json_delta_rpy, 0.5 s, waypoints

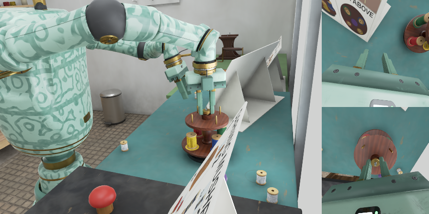R 585 -98 153, 0 1 -100, 99 12 0, 23. L 521 120 131, 32 -9 -94, -26 -97 0, 40. Base. Camera 554 -850 472, -13 92 -37, 99 11 -9

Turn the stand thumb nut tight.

{"right": {"position": {"x": -0.3, "y": 0.4, "z": -0.6}, "rotation": {"roll": 0.0, "pitch": 0.0, "yaw": -0.1}, "grip": 0.33}, "left": {"position": {"x": -0.1, "y": -0.2, "z": 0.2}}, "base": {"forward": 0.1, "left": 0.0, "turn_left": 0.0}}
